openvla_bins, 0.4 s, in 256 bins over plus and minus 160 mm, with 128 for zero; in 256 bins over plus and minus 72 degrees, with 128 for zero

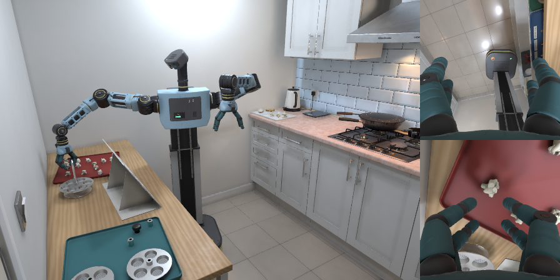R -849 153 1699, 5 95 32, 59 -28 76, 34, tips 19 -25 131, 19 25 131, -19 25 131, -19 -25 131. L 91 -66 1405, 3 94 33, -98 9 -18, 112, tips 19 66 131, 19 -66 131, -19 -66 131, -19 66 131. Base. Camera 760, -3 -94 -33

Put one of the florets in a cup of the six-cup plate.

128 133 130 128 128 128 78 128 128 128 128 128 128 128 128 128 128 128 128 128 128 128 128 128 128 255 128 128 128 128 128 128 128 128 128 128 128 128 128 128 128
